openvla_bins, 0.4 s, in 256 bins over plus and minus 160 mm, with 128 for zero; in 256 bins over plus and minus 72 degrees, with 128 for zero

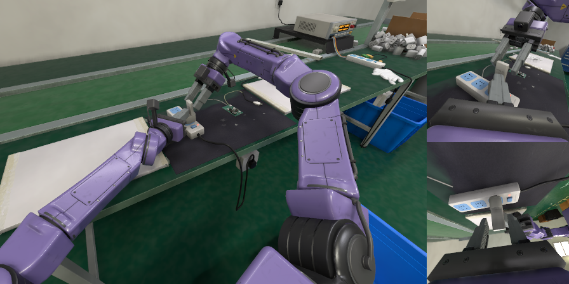R -68 -134 652, -57 81 15, 59 54 -60, 42. L -95 -94 643, 38 -54 75, 92 26 -28, 0. Camera 433, 0 -75 -67

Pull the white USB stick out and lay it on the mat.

128 128 128 128 128 128 114 128 128 128 128 128 128 0
